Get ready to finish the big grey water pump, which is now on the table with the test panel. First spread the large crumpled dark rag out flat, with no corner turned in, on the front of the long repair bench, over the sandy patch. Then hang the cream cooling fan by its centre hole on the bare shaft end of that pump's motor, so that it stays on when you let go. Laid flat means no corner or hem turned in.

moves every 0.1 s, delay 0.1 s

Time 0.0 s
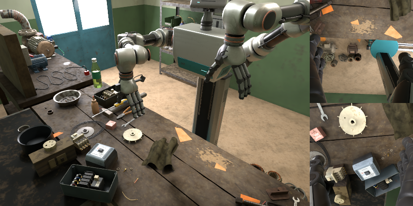C532 R475636457500600500569500427126t500425645i523574647m500574647r477574647e468588542 L567589418500600500431500573126t500576645i523426647m500426647r477426647e644535450

hold
B500500494
B500500479
B500500463
B500500455
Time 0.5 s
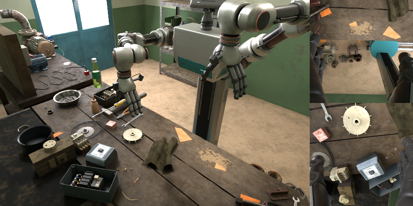C532 R471635461500600500566500424126t500425645i523574647m500574647r477574647e467588545 L561589419500600500434500575126t500576645i523426647m500426647r477426647e641535449

B500500458
B500500473
hold
hold
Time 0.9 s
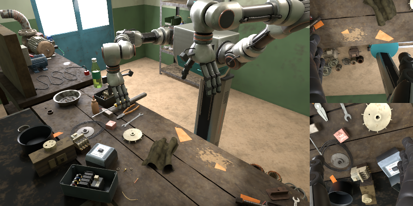C532 R458636475500600499557499418126t500425645i523574647m500574647r477574647e464588560 L544589424501600500443501582126t500576645i523426647m500426647r477426647e625535444

hold
hold
hold
hold
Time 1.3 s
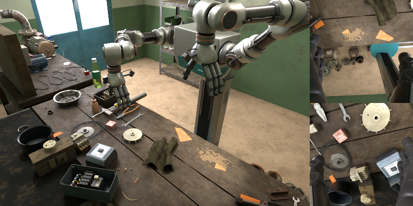C532 R459636474500600500558500418126t500425645i523574647m500574647r477574647e464588559 L545589423500600500442500582126t500576645i523426647m500426647r477426647e626535444

hold
hold
L497508501500498501500
L493517503501495501500
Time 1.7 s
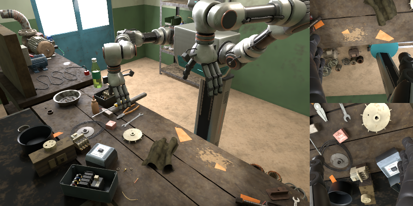C532 R459636474500600500558500418126t500425645i523574647m500574647r477574647e464588559 L545589423500600500442500581126t500576645i523426647m500426647r477426647e626535444

L489529504502492502500
L486538505502490504500
L485544506502488504500
L484546507503487504500
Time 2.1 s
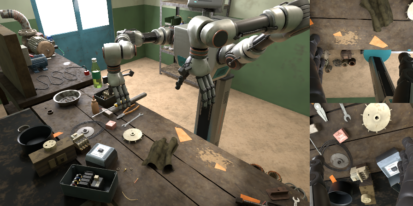C532 R459636474500600500558500418126t500425645i523574647m500574647r477574647e464588559 L540603425496600502432496573126t500576645i523426647m500426647r477426647e624538441

L483547508503487505500
L482548507502487505500
L483548507502486505500
L483547507503486505500
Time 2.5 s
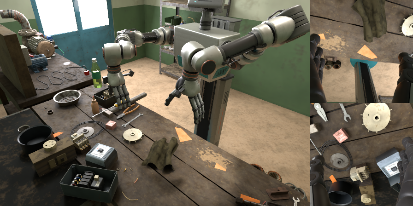C532 R459636474500600500558500418126t500425645i523574647m500574647r477574647e464588559 L532624428490599505419489558126t500576645i523426647m500426647r477426647e618542437

L483547507503487505500
L483548507502487505500
L483548507502487505500
L483547507502487505500
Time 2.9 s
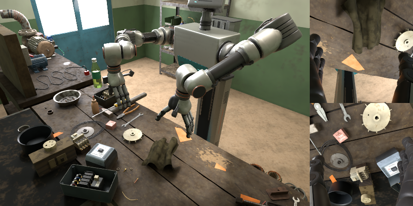C532 R459636474500600500558500418126t500425645i523574647m500574647r477574647e464588559 L524645431483598506410482540126t500576645i523426647m500426647r477426647e609547433

L482544507502487504500
L483539506502488504500
L486529504502491504500
L490519503501495503500
